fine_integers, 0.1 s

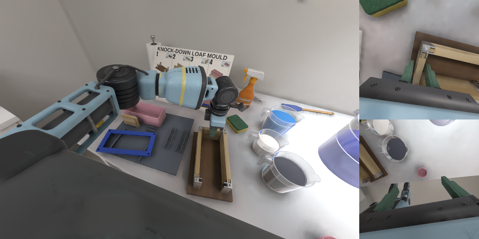R 298 -354 312, 0 0 -100, 0 -100 0, 110. L 501 12 70, 0 0 -100, -98 -18 0, 28. Base. Head 20 47. Camera 127 27 511, 64 23 -73, 34 -94 0
29788,-35410,31236,-31413,-17,-49,11000,50084,1244,7016,-24145,20079,-31,2812,0,0,0,3492,8153

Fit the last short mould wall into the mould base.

29803,-35410,31227,-31412,-17,-46,11000,50081,1245,7817,-24137,20063,-61,2812,4,-13,0,3486,8152
